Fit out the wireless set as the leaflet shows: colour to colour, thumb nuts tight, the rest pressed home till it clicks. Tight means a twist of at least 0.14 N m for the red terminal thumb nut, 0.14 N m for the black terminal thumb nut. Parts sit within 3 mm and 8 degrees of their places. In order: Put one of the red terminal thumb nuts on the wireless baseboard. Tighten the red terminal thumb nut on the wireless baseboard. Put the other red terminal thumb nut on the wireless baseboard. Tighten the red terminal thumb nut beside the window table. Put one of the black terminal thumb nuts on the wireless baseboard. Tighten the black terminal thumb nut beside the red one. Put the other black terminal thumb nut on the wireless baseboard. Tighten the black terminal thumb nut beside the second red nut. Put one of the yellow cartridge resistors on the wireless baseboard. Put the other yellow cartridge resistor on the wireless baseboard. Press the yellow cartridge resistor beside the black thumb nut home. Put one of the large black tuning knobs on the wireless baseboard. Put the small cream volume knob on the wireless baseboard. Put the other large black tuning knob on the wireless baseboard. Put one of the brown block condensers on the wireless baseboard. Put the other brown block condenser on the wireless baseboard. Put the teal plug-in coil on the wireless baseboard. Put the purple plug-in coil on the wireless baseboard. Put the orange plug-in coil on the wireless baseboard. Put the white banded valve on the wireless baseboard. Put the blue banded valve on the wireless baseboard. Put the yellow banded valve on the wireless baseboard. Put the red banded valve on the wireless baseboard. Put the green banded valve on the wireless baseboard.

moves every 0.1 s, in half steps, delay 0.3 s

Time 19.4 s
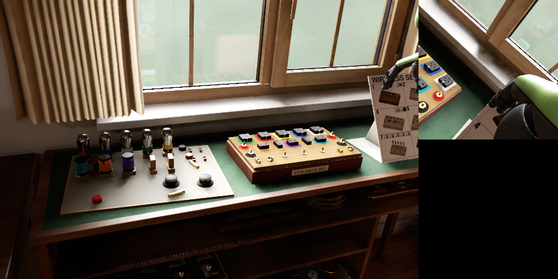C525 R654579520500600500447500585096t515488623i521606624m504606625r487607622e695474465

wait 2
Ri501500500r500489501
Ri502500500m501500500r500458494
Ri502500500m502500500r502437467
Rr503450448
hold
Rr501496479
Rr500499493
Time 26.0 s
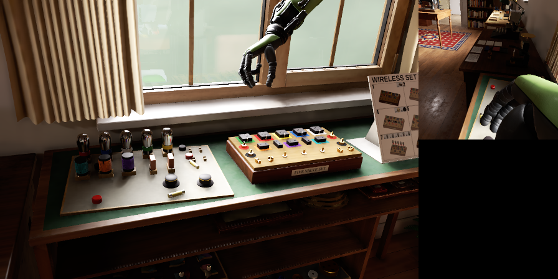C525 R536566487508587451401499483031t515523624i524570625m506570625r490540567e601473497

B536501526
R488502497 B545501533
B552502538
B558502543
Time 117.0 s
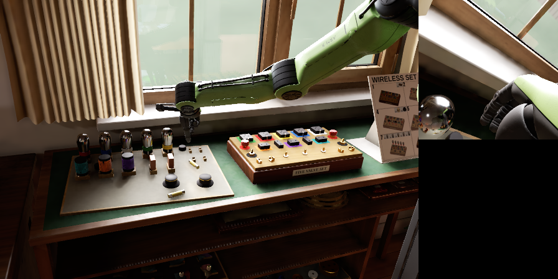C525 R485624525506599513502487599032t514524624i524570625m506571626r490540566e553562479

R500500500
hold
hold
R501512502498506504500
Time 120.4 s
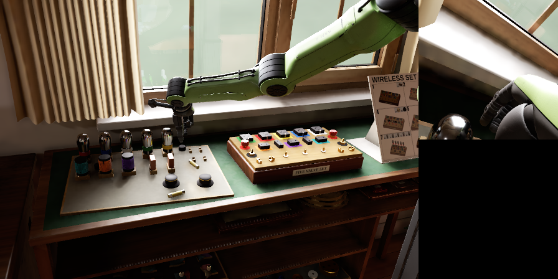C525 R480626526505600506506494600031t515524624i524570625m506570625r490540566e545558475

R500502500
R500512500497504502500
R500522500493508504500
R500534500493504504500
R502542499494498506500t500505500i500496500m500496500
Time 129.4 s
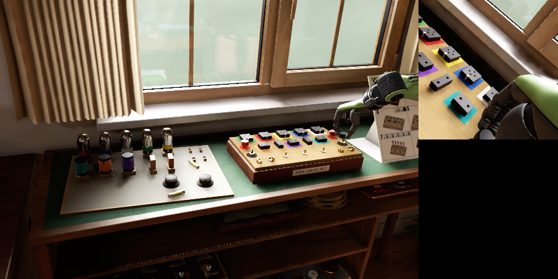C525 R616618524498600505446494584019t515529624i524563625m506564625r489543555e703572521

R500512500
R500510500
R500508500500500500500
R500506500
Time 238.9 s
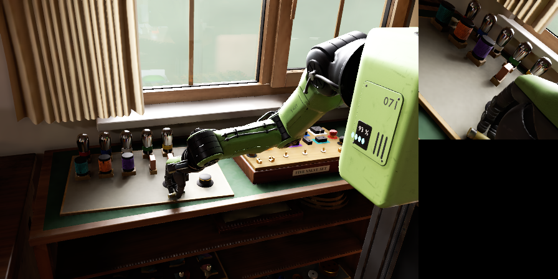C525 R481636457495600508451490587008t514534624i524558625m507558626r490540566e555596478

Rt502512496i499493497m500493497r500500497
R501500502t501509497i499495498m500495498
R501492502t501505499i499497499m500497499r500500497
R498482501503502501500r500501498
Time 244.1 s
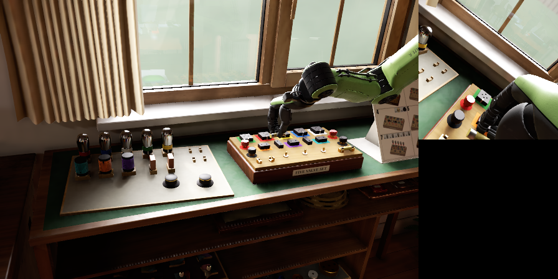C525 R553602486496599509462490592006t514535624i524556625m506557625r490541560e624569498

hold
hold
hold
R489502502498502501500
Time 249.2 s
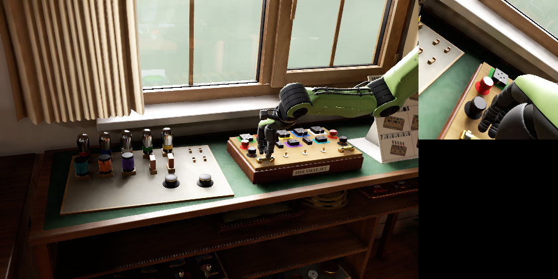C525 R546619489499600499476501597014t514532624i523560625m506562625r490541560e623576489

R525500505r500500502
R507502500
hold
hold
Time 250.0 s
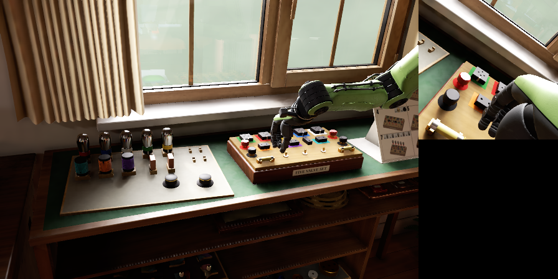C525 R556617491497600505473495596016t515531624i524563625m506563625r490540566e632572497

hold
B497500500
B486500500
B472500500
B459500500
B450500500
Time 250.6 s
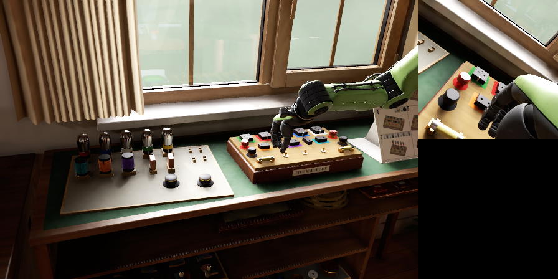C525 R557617492498600505473495596016t515531624i524563625m506563625r490540566e632572497

B443500500
B440500500
B442500500
B448500500
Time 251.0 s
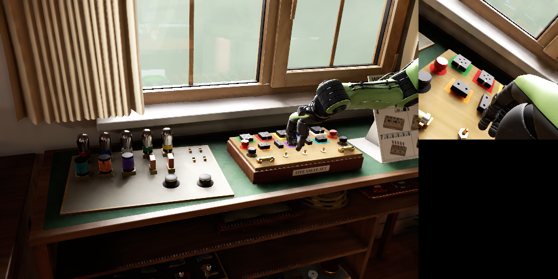C525 R572617497498600505473495596016t515531624i524563625m506563625r490540566e648572502

B457500500
B469500500
B483500500
hold
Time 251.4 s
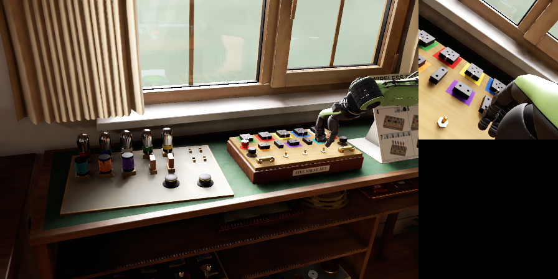C525 R596616504497600505473495596016t515531624i524563625m506563625r490540566e671572510

hold
hold
hold
hold
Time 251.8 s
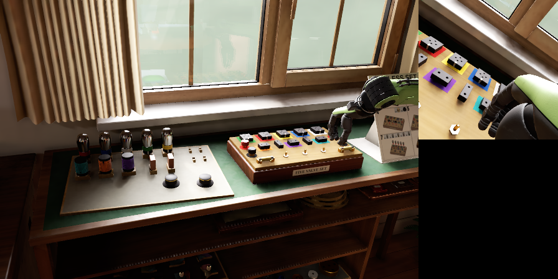C525 R605616507497600505473495596016t515531624i524563625m506563625r490540566e680572513

hold
hold
R511500502502500499500i500501500
R525500505504498499500
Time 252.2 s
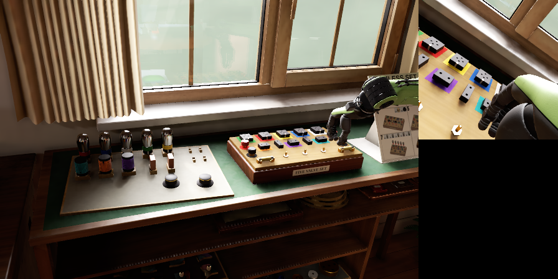C525 R604616507497600505473495596016t515531624i524563625m506563625r490540566e680572513

R541502511504496499500
R548504514506496498500
R537510509503496501500
R522512504
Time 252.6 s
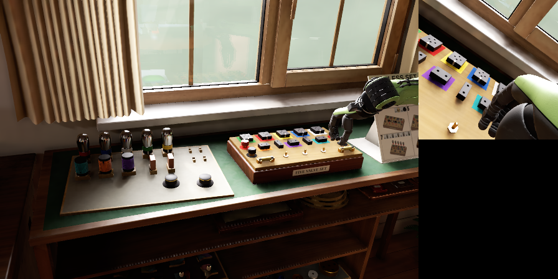C525 R607617508498600506473493596017t515531624i524563625m506563625r490540566e681571514

R510510501
hold
hold
hold
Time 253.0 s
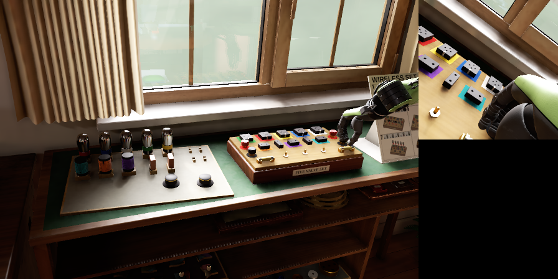C525 R615618510497600508470491595017t515531624i524564625m506563625r490540566e688568519

R500506500
R498512501497498499500
R498516501
R500518500497500499500
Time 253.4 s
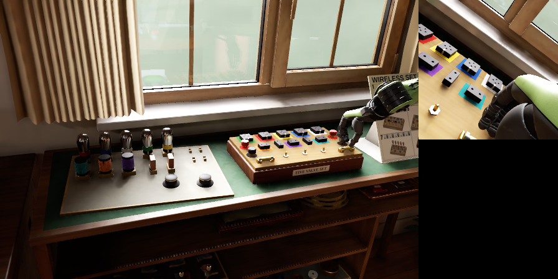C525 R615619510497600508470491595017t515531624i524564625m506563625r490540566e688568519

R500518500
R500514500497500499500t500503500i500497500m500496500
R500508500i500496500m500495500
Rt500503500i500496500m500495500
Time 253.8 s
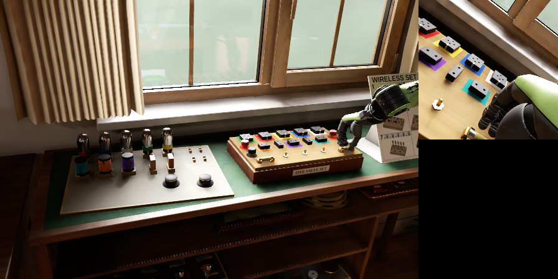C525 R615623510498600506470493595017t515531624i524564625m506563625r490540566e689569518

Rt500503500i500495500m500497500
Rt500503500i499500500m500500499
Rt500499500i499499500m500498499
Rt500505498i499497498m500495498r500500499
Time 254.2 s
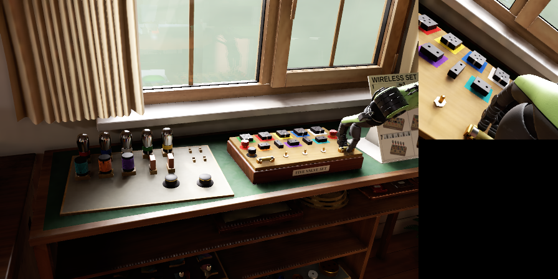C525 R615624510498600505470494595010t515534624i524560625m506559626r490540566e689569517

Rt501511496i499493498m500492497r500500497
Rt501510497i499494498m500493497
Rr500500497
Rr500500497
hold
R501496497r500500497
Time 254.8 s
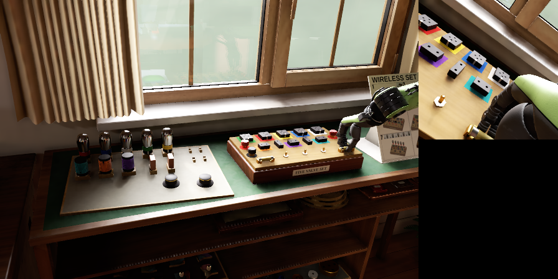C525 R615624510498600505470494595007t515536623i523558625m507558625r490540563e689569518

hold
Rt501510497m499493497r500501497
Rt501511496i499494498m499492497
Rt501513495m499492496
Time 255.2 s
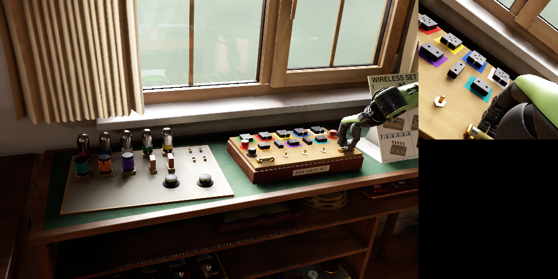C525 R615624510498600505470494595007t515536624i523558625m507558625r490540559e689569518

R500496500i499493498m499491496r500501499
Rt501510497i500495498m500493497
Rt500504499i500498499m500498499
Rt500499500i500501500m500501500r500499501
Rt500498500i499503500m500503500
R501496497500500500500t500498500i500503500m500503500
R501488497503500501500i500502500
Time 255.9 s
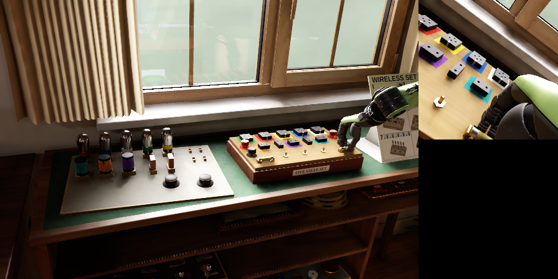C525 R615624510498600506470494595007t515535624i524558625m506558625r490542556e689569518

R497478499503498501500m500503500r500500503
R479472494505488497500t500499500i500501500r500499505
R461470488506478494500t500498501m500501500r500499506
R443478483502474496500r500500505
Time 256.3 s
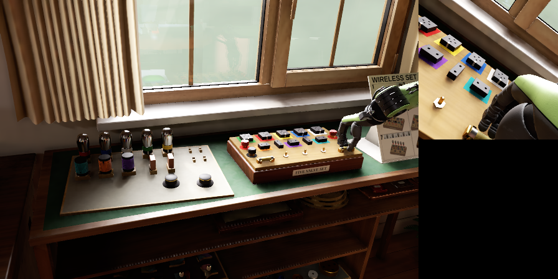C525 R615623510498600506470493595013t515533624i523561625m506561626r490541557e689569518

R432488481497474499500t500494501i501505501m500504500
R439496481496480501500t500487500i501513501m500512500r500500502
R454498485497486502500t500487500i500513500m500513500
R476498492498492501500
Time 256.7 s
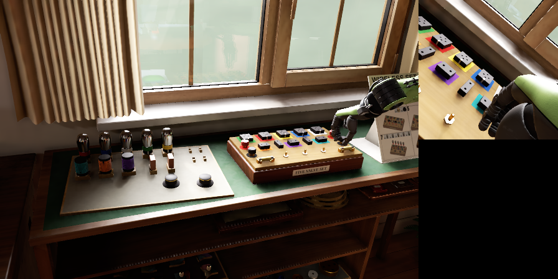C525 R607617508499600509457492590016t515531624i523562625m506563626r490540564e684569517

hold
R500500500i500501500
R500500500
hold
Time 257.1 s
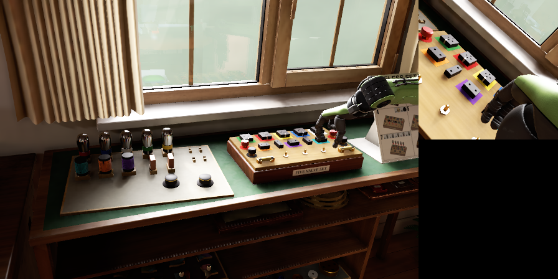C525 R597616505498600506447494584042t515519625i524575625m506576626r490540566e678572513

B506500500
B516500500
B527500500
B537500500
B546500501
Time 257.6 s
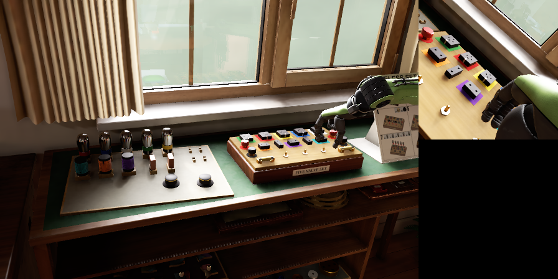C525 R596616505498600506447494584044t515517625i523576625m506577626r490540566e678572513

B553500501
B560500501
B564500500
B566500500
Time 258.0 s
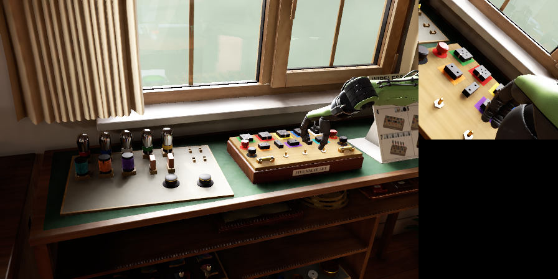C525 R581616500498600506447494584044t515517625i523576625m506577626r490540566e663572508

B566500500
B564500501
B560500501
B554500501
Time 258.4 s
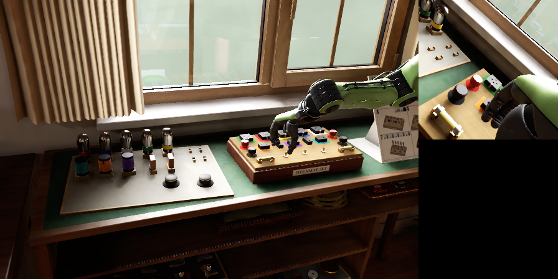C525 R555616491498600506447494584044t515517625i523576625m506577626r490540566e637572499

B546500500
B538500500
B528500500
B517500500
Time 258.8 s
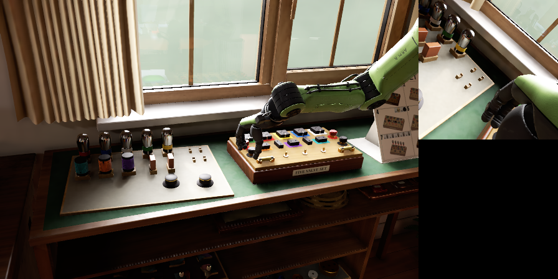C525 R529617482498600506446494584044t515517625i523576625m506577626r490540566e612572491

hold
hold
R503498501 B500500500
R489500498500496500500
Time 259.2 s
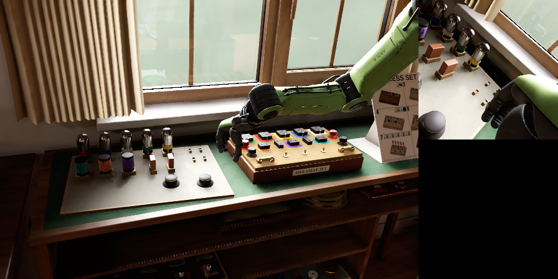C525 R517617478499600506446494584044t515517625i523576625m506577626r490540566e599572487

R471502493500490500500
R456504488498484501500
R446508488498480501500
R442518485498476501500
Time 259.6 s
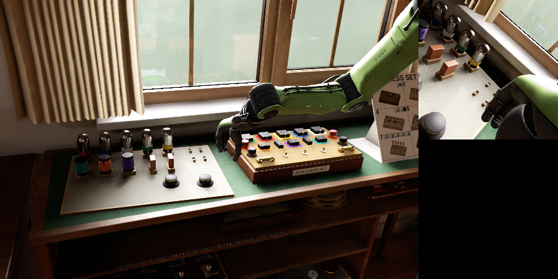C525 R517616478498600506445494584044t515517625i523576625m506577626r490540566e599572487

R447528485499474498500
R466532492501480497500
R486526497499488498500
R499514498
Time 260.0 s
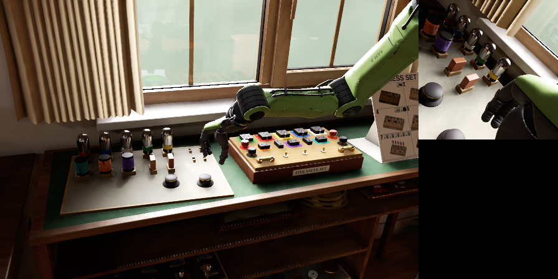C525 R505619476497600505434495575044t515517625i523576625m506577626r490540566e593574482

R503504501
R501500502500500500500
hold
R500502500
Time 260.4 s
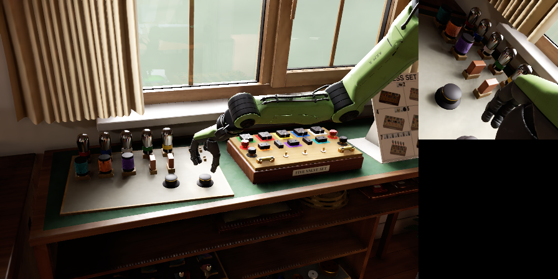C525 R501624474499600504426496568044t515517625i523576625m506577626r490540566e591576478

R500512500497502499500
R500526500494506499500
R498536501494502499500
R498540501496498498500t500505500i500496500m500495500
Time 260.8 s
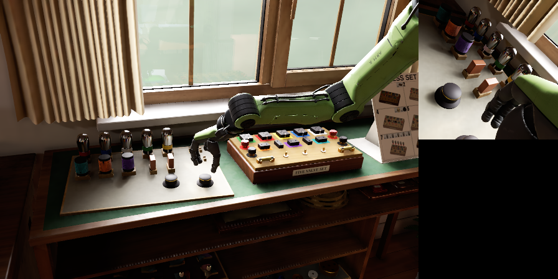C525 R501624475499600504426496568044t515517625i523576625m506577626r490540566e592576478

R500532500497496499500t500511500i500489500m500488500
R500522500t501506499i500498500m500497499
Rt500502500i500498500m500497500
R500504500t500502499i500499499m500498499
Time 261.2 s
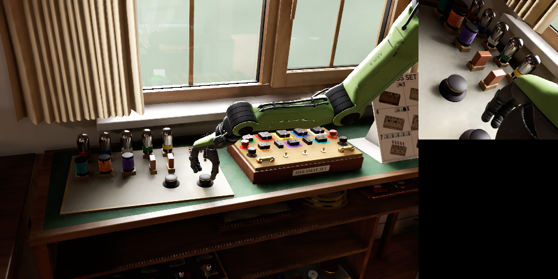C525 R501632475500600501427499569042t515518625i523575625m506576626r490540566e591577476

Rt500507499i500494499m500494499r500500499
Rt501513497i499493499m500492498r500500497
Rt501513497
Rt501513497r500500497
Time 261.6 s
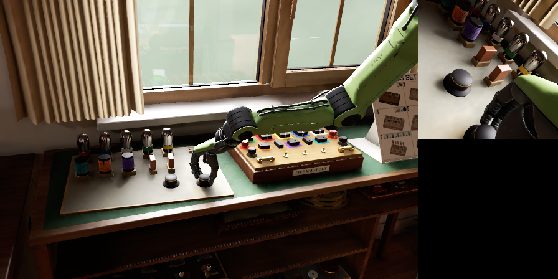C525 R500634474500600500426500568031t515523624i524569625m506570625r490540566e592578475

Rt501513497i500494499r500500497
hold
Rr500500497
R502490499
